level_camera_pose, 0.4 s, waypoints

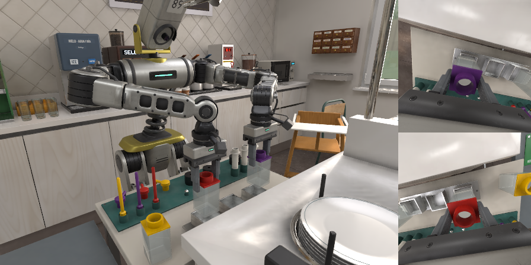R 11 336 604, 0 100 0, -80 0 -60, 56. L 188 328 737, 0 100 0, -79 0 -61, 56. Base. Camera 1279, -1 30 95, 100 2 0
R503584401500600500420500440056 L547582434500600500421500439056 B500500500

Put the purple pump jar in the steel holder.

R503584401500600500420500440050 L545584432500600500421500439050
